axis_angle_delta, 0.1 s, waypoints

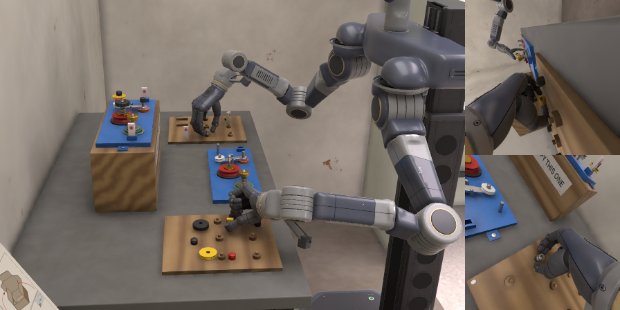R 507 -273 22, 0 0 -100, 86 50 0, 25, tips 15 27 124, 24 67 125, 6 67 126, -10 40 67, -21 39 60. L 488 278 5, 81 -22 -54, 26 97 0, 15, tips 17 -26 106, 17 -68 107, 6 -43 75, -10 -40 66, -21 -39 59. Base. Camera 588 1461 693, -9 -91 -40, -100 9 2

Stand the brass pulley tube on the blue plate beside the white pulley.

right position: 0.0 0.0 0.1; rotation: -0.20 0.01 0.98 0.1; gripper: 2.5; thumb: 0.0 0.0 0.0; index: 0.0 0.0 0.0; middle: 0.0 0.0 -0.1; ring: 0.0 0.0 0.0; little: 0.0 -0.1 0.0
left position: 0.0 0.0 -0.3; rotation: 0.54 -0.45 0.71 0.7; gripper: 1.5; thumb: 0.1 0.0 0.1; index: 0.0 0.0 0.0; middle: 0.0 0.0 0.0; ring: 0.0 0.0 0.0; little: -0.1 0.0 0.0
base: 0.0 0.0 0.0
